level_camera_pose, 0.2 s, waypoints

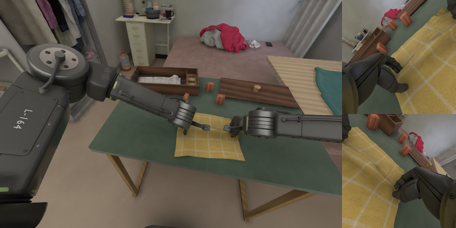R 247 462 336, 0 100 0, 21 0 98, 0, tips 14 29 104, 19 46 105, 5 37 105, -9 35 48, -18 34 44. L 64 468 370, 0 100 0, -21 0 -98, 37, tips 12 -13 104, 20 -63 105, 5 -63 105, -8 -34 55, -18 -33 50. Base. Camera 480, 0 72 69, 100 0 0
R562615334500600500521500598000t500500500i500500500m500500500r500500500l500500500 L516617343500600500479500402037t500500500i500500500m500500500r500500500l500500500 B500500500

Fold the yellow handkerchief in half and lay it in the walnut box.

R562616334500600500520500598000t499503499m500497498l501499501 L516617342500600500480500402019t500495500i500504500m500504500l501500499
